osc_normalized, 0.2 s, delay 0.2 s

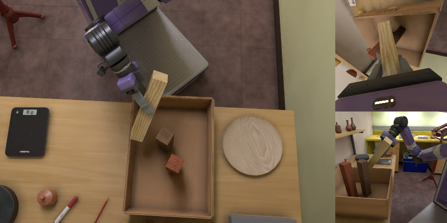R 589 -366 1071, 71 3 -70, -60 53 -60, 48. Camera 818 -466 1925, -20 15 -97, 62 78 -1

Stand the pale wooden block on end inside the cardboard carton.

[0.027, 0.022, -0.115, 0.216, 0.029, -0.103, 0.32]
